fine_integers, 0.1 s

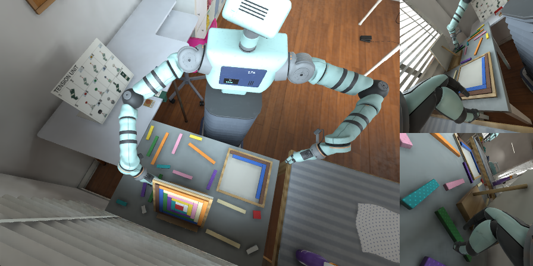R 576 -351 29, 30 -7 -95, 22 98 0, 19, tips 13 18 105, 13 61 105, 5 37 62. L 397 279 132, 1 0 -100, -42 91 0, 19, tips 12 -17 105, 13 -61 106, 5 -37 62. Base. Camera 667 -115 940, -40 -5 -91, -12 99 0
57597,-35117,2920,3081,28133,-492,1860,1277,1794,10456,1300,6136,10547,482,3691,6177,39703,27857,13229,-6817,30600,42,1917,1238,-1740,10463,1299,-6147,10567,503,-3687,6210,0,0,0

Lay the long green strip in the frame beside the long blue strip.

57717,-35025,2260,3085,28137,-491,1292,1277,2394,10456,1300,5636,10547,475,3702,6200,39703,27857,13227,-6817,30599,24,1930,1250,-1727,10465,1295,-6139,10561,499,-3707,6186,0,-1,-2
